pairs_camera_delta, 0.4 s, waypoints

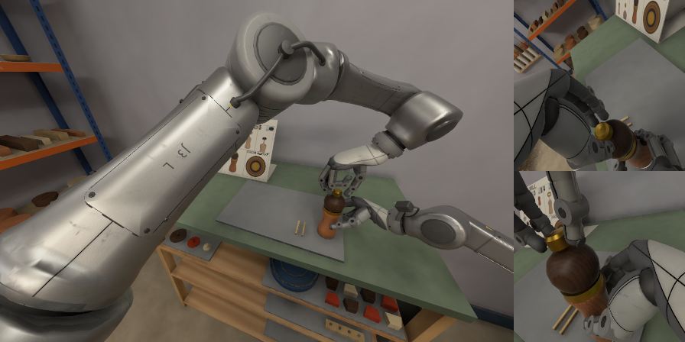R 230 146 529, -80 46 38, 13 -50 86, 37, tips 14 23 134, 26 76 135, 7 76 135, -11 46 60. L 227 53 475, 0 87 50, 95 16 -28, 28, tips 15 -28 134, 26 -73 136, 7 -73 135, -11 -44 71. Base. Head 17 30. Camera 462, 0 -87 -50

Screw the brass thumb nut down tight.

R: position x=-1 y=+4 z=+3 rotation rx=-0.3 ry=+0.2 rz=-0.9 grip=-14 thumb thumb_x=-4 thumb_y=+33 thumb_z=-10 index index_x=-1 index_y=-17 index_z=-5 middle middle_x=+0 middle_y=-15 middle_z=-5 ring ring_x=+0 ring_y=+0 ring_z=+0 | L: rotation rx=-0.1 ry=-0.3 rz=+0.0 grip=-7 thumb thumb_x=+1 thumb_y=-4 thumb_z=+1 index index_x=+0 index_y=+6 index_z=+0 middle middle_x=+0 middle_y=+5 middle_z=+0 ring ring_x=+0 ring_y=+1 ring_z=-1 | base forward=+0 left=-1 turn_left=+0.0
